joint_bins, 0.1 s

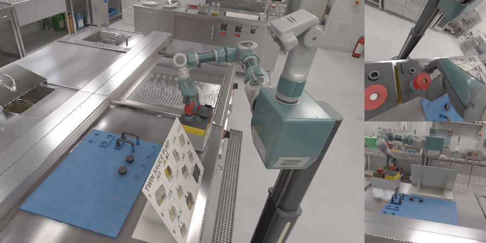R joints 61 102 -70 105 127 -95 -114, 275 -421 217, 0 0 -100, -44 90 0, 43, tips 15 17 124, 24 75 125, 7 76 125, -10 43 56, -22 42 51. Torso joints 837. Base. Camera 475 683 892, -12 -82 -57, -99 10 8

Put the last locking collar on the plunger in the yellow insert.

127 128 126 128 127 131 127 76 129 129 128 128 128 128 128 128 128 128 128 128 128 128 128 128 128 128 128
